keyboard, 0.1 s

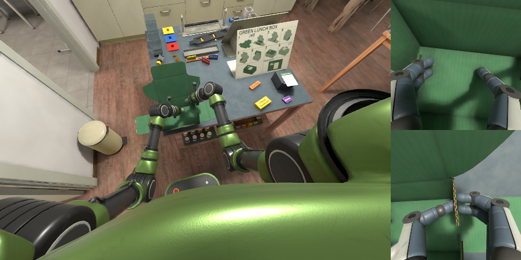R -15 769 549, -15 89 42, 96 4 26, 0, tips 0 -6 127, 12 8 130, -12 9 130. L -141 799 477, -15 90 42, 96 4 27, 84, tips 0 51 146, 12 -49 147, -12 -51 146. Base. Camera 821, 0 91 41, 100 0 0

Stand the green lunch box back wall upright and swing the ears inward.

R> d1 f2 s4 i6 e1 L> x1
